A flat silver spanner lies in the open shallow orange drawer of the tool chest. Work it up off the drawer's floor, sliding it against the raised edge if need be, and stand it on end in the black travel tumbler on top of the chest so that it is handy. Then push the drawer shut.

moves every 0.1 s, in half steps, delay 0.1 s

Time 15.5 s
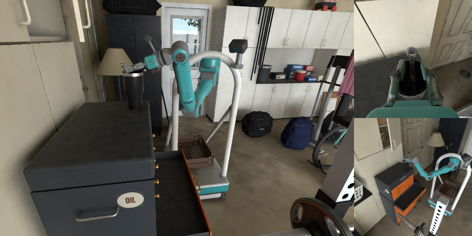C524 R449531455406532511512501599038

R558474497
R575474496500498500500
R590494500498496501500
R597522504497496499500
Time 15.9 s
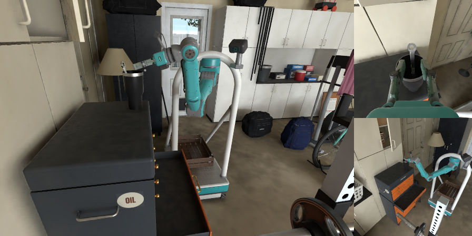C524 R461527454406532510511501599038

R587550508499496498500
R574572512499494498500
R561586514
R552592513499496498500
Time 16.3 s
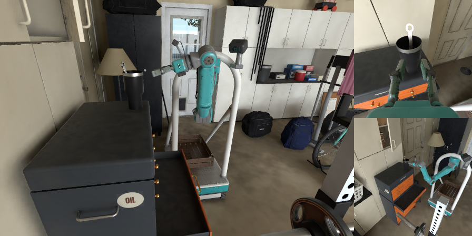C524 R480537455406532505506502600038

R546596514501496497500
R542598516501498497500
R539600517501498497500
R537600518501498497500
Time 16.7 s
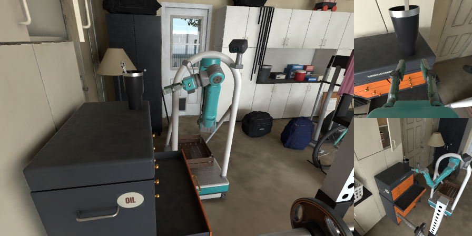C524 R491558458406533502503502600038

R537600518501496497500
R537598518501496497500
R537598518501496497500
R538598520501496497500
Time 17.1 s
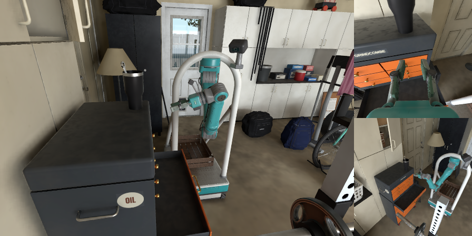C524 R499581461406535499500502600038

R538598520
R537598518500496496500
R537598518500496496500
R537598518501496497500
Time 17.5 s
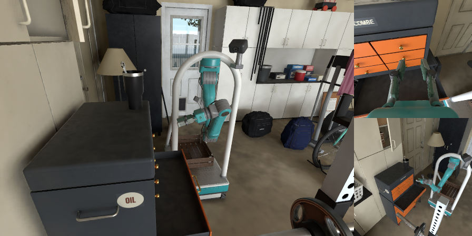C524 R507603465407536496496501600038

R537598518501496497500
R535598519501496497500
R536598521501496497500
R536598521500494496500
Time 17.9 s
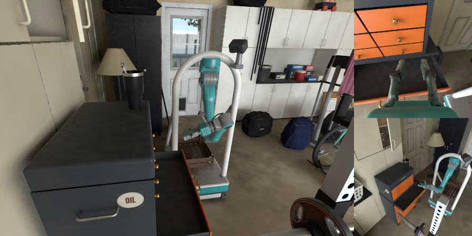C524 R516625469408538493493501600038

R533598520
R532598521501496497500
R532598521501494497500
R530600522501494497500
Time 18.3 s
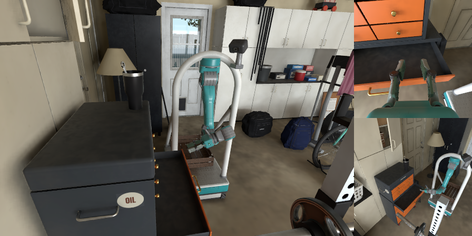C524 R523648473408539490489500599038

R527600521500494496500
R522598519500494496500
R511590515
R499578512501496497500
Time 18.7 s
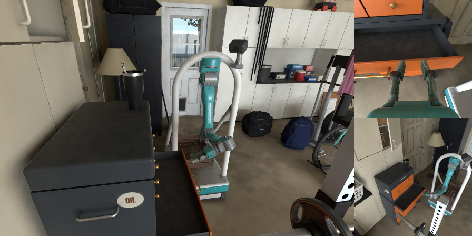C524 R529670477410541486485500599038

R489554505
R485532500
R489514501
hold
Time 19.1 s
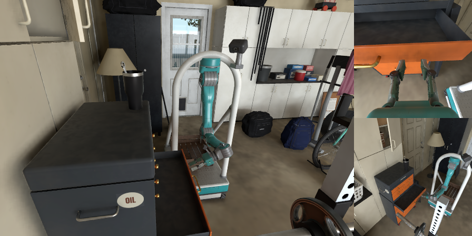C524 R528683478410542485483500599038

hold
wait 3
R498498501
hold
R498498501
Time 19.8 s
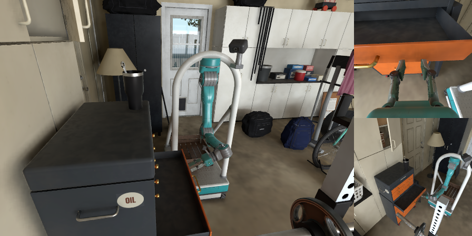C524 R527684478411542485483500599038

hold
hold
R491498500
R484498499
R474498496
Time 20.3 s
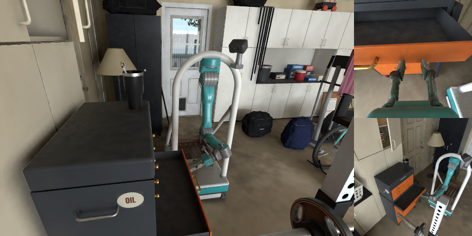C524 R526684478411542485483500599038

R463496495
R441496492
R422496488
R409498485
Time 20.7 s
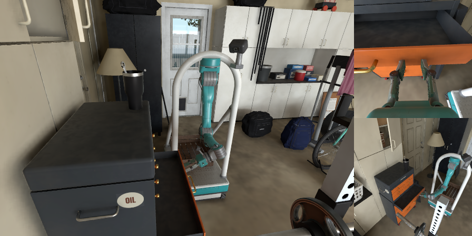C524 R516684476411542485483500599038

R402498483
R401498482
R402496483
R407496485
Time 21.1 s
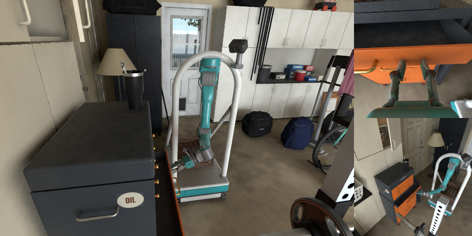C524 R494684472411542485483500599038

R415496487498498501500
R431496488
R446496492
R460498494
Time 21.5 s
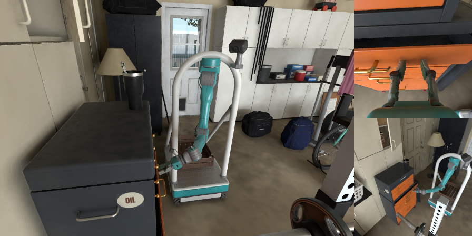C524 R477684469411542484483500598038

R472498496
R481498498
R488498499
R491498500
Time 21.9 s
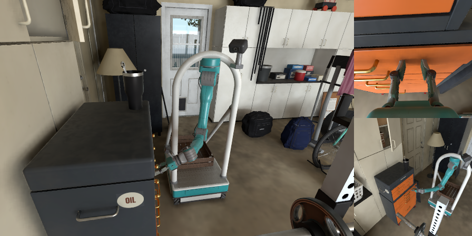C524 R471684468411542484483500598038

R491498500
R491498500
R491498500
hold
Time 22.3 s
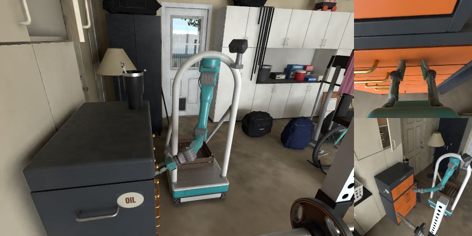C524 R470684467411542484483500598038

hold
R508494503500500500540
R528490507500500500540
R554486512500500500540
